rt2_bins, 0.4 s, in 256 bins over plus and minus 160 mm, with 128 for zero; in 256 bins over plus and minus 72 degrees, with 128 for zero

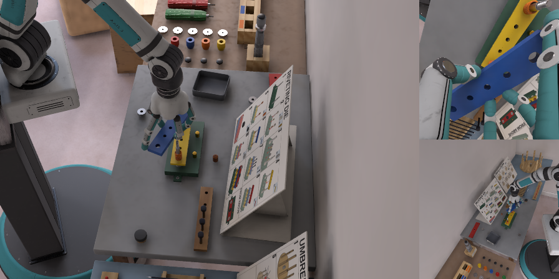R 391 -268 176, 0 0 -100, 68 -73 0, 41, tips 0 -31 146, 100 -32 140, 16 22 145, -14 23 145, -90 -30 144. Base. Camera 191 -1216 1346, 19 59 -79, 95 -31 0

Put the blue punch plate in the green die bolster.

0 154 160 126 127 128 162 212 128 128 128 128 128 128 128 128 128 128 128 128 128 128 128 128 128 128
